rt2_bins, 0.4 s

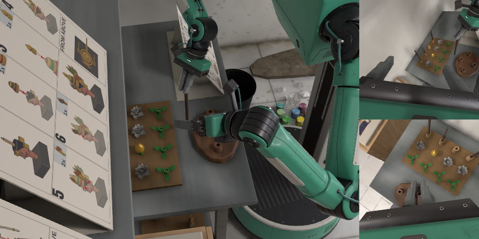R 488 4 298, 40 26 -88, 55 -83 0, 8. L 532 309 522, 47 -69 -55, -87 -25 -43, 110. Camera 728 1007 1467, -13 -60 -79, -96 27 -5

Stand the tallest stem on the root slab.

0 92 139 121 128 127 134 255 128 128 128 128 128 128 0
